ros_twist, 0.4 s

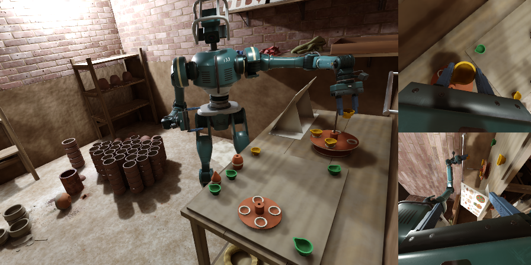R 235 -128 184, 19 98 11, 35 4 -94, 110. L 523 523 251, 39 0 -92, 1 -100 1, 48. Base. Camera 1415 -54 655, -90 -7 -43, -1 99 -13

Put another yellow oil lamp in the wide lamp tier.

right_twist: {linear: {x: 0.000, y: 0.000, z: 0.000}, angular: {x: 0.00, y: 0.00, z: 0.00}}
right_gripper: {position: 0.110}
left_twist: {linear: {x: -0.194, y: 0.064, z: 0.146}, angular: {x: -0.01, y: -0.01, z: 0.11}}
left_gripper: {position: 0.040}
cmd_vel: {linear: {x: 0.000, y: 0.000}, angular: {z: 0.000}}
